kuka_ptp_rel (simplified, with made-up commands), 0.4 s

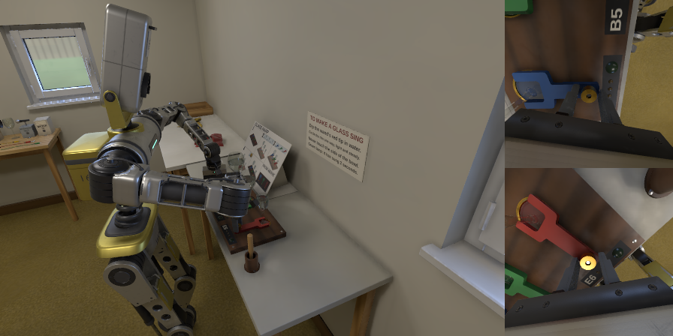R joints 76 9 -109 94 74 -71 -66, 353 21 51, 0 0 -100, -40 -91 0, 36. L joints 65 80 -104 126 -119 63 -37, 277 320 51, 0 0 -100, -100 0 0, 36. Torso joints 462. Base. Camera 324 -833 746, 10 88 -46, 99 -14 -5

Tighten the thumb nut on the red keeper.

R: PTP_REL {A1 0.86, A2 -0.27, A3 -1.02, A4 0.10, A5 0.62, A6 1.01, A7 -8.56}
R: GRIP(13.1)
L: PTP_REL {A1 -0.91, A2 0.07, A3 0.96, A4 -0.01, A5 -0.09, A6 0.00, A7 8.66}
L: GRIP(14.9)
